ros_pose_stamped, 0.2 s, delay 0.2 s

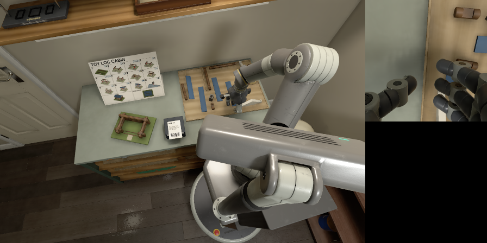R 453 -125 107, 1 -1 -100, 99 -11 1, 25, tips 0 -26 176, 30 23 178, 0 23 178, -30 23 177. Base. Camera -70 266 1137, 45 -6 -89, -27 -96 -7
pose: {position: {x: 0.4527, y: -0.1255, z: 0.1071}, orientation: {x: 0.746, y: 0.666, z: 0.001, w: 0.008}}
gripper: {position: 0.0254}
thumb: {thumb_x: 0.0000, thumb_y: -0.0258, thumb_z: 0.1760}
index: {index_x: 0.0303, index_y: 0.0230, index_z: 0.1779}
middle: {middle_x: 0.0000, middle_y: 0.0229, middle_z: 0.1779}
ring: {ring_x: -0.0303, ring_y: 0.0232, ring_z: 0.1775}
base: {forward: 0.0000, left: 0.0000, turn_left: 0.000}

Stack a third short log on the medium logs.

pose: {position: {x: 0.4457, y: -0.0965, z: 0.0893}, orientation: {x: 0.748, y: 0.663, z: 0.000, w: -0.002}}
gripper: {position: 0.0261}
thumb: {thumb_x: 0.0000, thumb_y: -0.0259, thumb_z: 0.1763}
index: {index_x: 0.0303, index_y: 0.0230, index_z: 0.1780}
ring: {ring_x: -0.0303, ring_y: 0.0234, ring_z: 0.1776}
